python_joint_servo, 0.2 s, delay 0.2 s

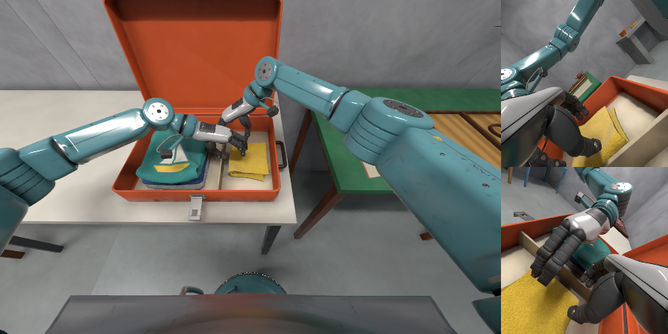R joints 91 2 -80 47 106 -66 -52, 587 50 89, -4 0 -100, 0 100 0, 49, tips 15 15 124, 21 79 125, 4 79 125. L joints 76 41 -76 93 118 -46 -62, 511 56 88, 5 -38 -93, 0 93 -38, 49, tips 15 -15 124, 21 -79 126, 4 -79 125. Torso joints 228. Base. Head 0 54. Camera 174 0 492, 58 0 -81, 0 -100 0
right.servo_j([1.581, 0.042, -1.401, 0.816, 1.845, -1.160, -0.911])
right.gripper.move(0.049)
right.move_thumb(0.015, 0.015, 0.124)
right.move_index(0.021, 0.079, 0.125)
right.move_middle(0.004, 0.079, 0.125)
left.servo_j([1.331, 0.722, -1.322, 1.620, 2.068, -0.805, -1.078])
left.gripper.move(0.049)
left.move_thumb(0.015, -0.015, 0.124)
left.move_index(0.021, -0.079, 0.126)
left.move_middle(0.004, -0.079, 0.125)
torso.move(0.228)
base.move(0.000, 0.000, 0.000)
head.move(0.001, 0.951)

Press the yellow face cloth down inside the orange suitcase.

right.servo_j([1.613, 0.061, -1.420, 0.845, 1.888, -1.156, -0.897])
right.gripper.move(0.051)
right.move_thumb(0.015, 0.014, 0.124)
right.move_middle(0.004, 0.080, 0.125)
left.servo_j([1.435, 0.711, -1.376, 1.654, 1.986, -0.842, -0.924])
left.gripper.move(0.051)
left.move_thumb(0.015, -0.014, 0.124)
left.move_index(0.021, -0.080, 0.126)
left.move_middle(0.004, -0.080, 0.125)
head.move(-0.001, 0.950)
